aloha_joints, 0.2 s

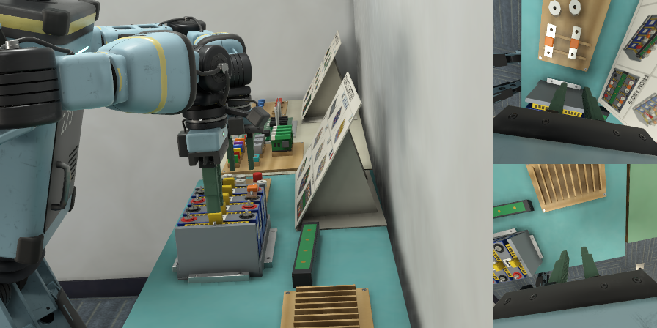R joints 124 70 -110 124 93 -85 -121, 376 -330 208, 0 -2 -100, -10 -99 2, 24. L joints 101 41 -98 114 -97 82 -20, 415 163 131, 1 1 -100, 100 -8 1, 30. Torso joints 485. Base. Camera 440 -1474 572, -1 97 -26, 100 -1 -9
[1.770, 0.710, -1.702, 1.994, -1.700, 1.437, -0.351, 0.27, 2.167, 1.217, -1.919, 2.171, 1.631, -1.489, -2.107, 0.22, 0.485, 0.000, 0.000, 0.000]

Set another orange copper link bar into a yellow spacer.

[1.716, 0.820, -1.735, 2.019, -1.768, 1.386, -0.414, 0.27, 2.167, 1.217, -1.919, 2.171, 1.630, -1.489, -2.107, 0.22, 0.485, 0.000, 0.000, 0.000]
